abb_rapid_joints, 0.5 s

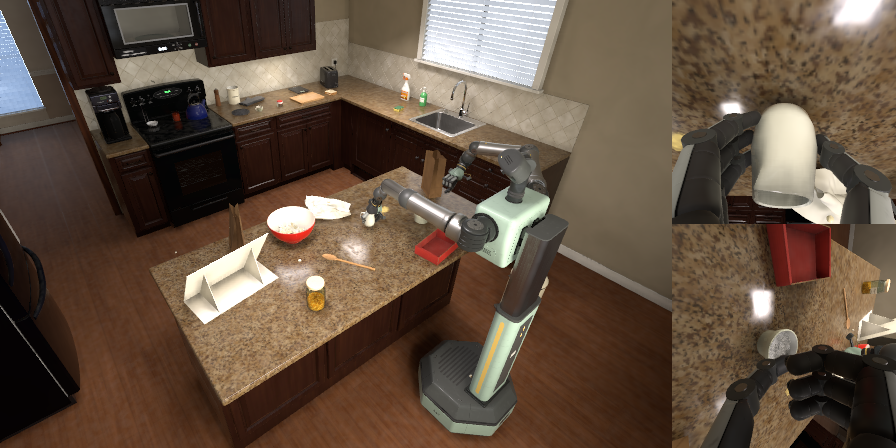R joints 112 59 -121 83 -56 52 35, 572 -298 1113, -2 69 -72, -1 72 69, 0, tips 0 -1 145, 23 11 108, 0 11 108, -23 11 108. L joints 93 3 -126 41 -49 16 42, 792 110 969, 35 -5 -94, 14 99 0, 62, tips 0 41 145, 23 -33 147, 0 -39 146, -23 -32 147. Torso joints 820. Base. Camera -545 1450 2303, 63 -51 -59, -63 -78 0
T_ROB_R: MoveAbsJ [112.3,59.0,-121.4,82.9,-55.7,52.1,34.6], vmax, fine, tool0;
T_ROB_R: g_MoveTo 0.0;
T_ROB_R: Set_thumb [0.0,-0.6,145.4];
T_ROB_R: Set_index [23.0,11.1,108.4];
T_ROB_R: Set_middle [0.0,11.3,108.1];
T_ROB_R: Set_ring [-23.0,11.1,108.2];
T_ROB_L: MoveAbsJ [93.2,2.9,-126.3,40.7,-49.5,15.8,41.7], vmax, fine, tool0;
T_ROB_L: g_MoveTo 62.0;
T_ROB_L: Set_thumb [0.0,40.6,144.8];
T_ROB_L: Set_index [23.0,-33.2,146.7];
T_ROB_L: Set_middle [0.0,-39.0,146.4];
T_ROB_L: Set_ring [-23.0,-32.4,146.5];
Set_torso [820.4];
Set_base [0.0,0.0,0.0];

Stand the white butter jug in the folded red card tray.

T_ROB_R: MoveAbsJ [112.2,58.9,-121.4,82.8,-55.7,52.1,34.6], vmax, fine, tool0;
T_ROB_R: Set_thumb [0.0,-0.2,145.2];
T_ROB_R: Set_index [23.0,11.3,108.3];
T_ROB_R: Set_middle [0.0,11.6,108.3];
T_ROB_R: Set_ring [-23.0,11.2,108.1];
T_ROB_L: MoveAbsJ [99.1,3.9,-124.4,43.3,-54.9,17.8,40.8], vmax, fine, tool0;
T_ROB_L: g_MoveTo 47.4;
T_ROB_L: Set_thumb [0.0,27.6,143.0];
T_ROB_L: Set_index [23.0,-25.4,145.7];
T_ROB_L: Set_middle [0.0,-32.0,146.3];
T_ROB_L: Set_ring [-23.0,-23.5,145.5];
